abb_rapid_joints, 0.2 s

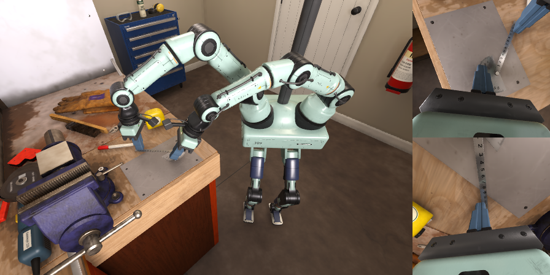R joints 30 14 -30 82 5 61 26, 210 -593 14, 3 -4 -100, 100 5 3, 0. L joints -67 67 -9 54 2 39 161, 256 -444 21, 13 -56 -82, -97 -23 0, 0. Torso joints 274. Camera 713 -251 544, -72 -12 -68, -10 99 -6
T_ROB_R: MoveAbsJ [29.7,14.4,-30.1,82.5,5.0,60.9,26.3], vmax, fine, tool0;
T_ROB_R: g_MoveTo 0.0;
T_ROB_L: MoveAbsJ [-66.5,66.9,-8.9,54.0,1.8,39.4,161.2], vmax, fine, tool0;
T_ROB_L: g_MoveTo 0.0;
Set_torso [273.8];

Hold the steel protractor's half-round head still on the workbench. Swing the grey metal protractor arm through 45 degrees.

T_ROB_R: MoveAbsJ [29.6,15.1,-30.9,83.5,4.0,59.6,28.3], vmax, fine, tool0;
T_ROB_L: MoveAbsJ [-66.2,69.1,-9.4,52.6,1.5,41.8,161.4], vmax, fine, tool0;
T_ROB_L: g_MoveTo 0.2;
Set_torso [272.9];
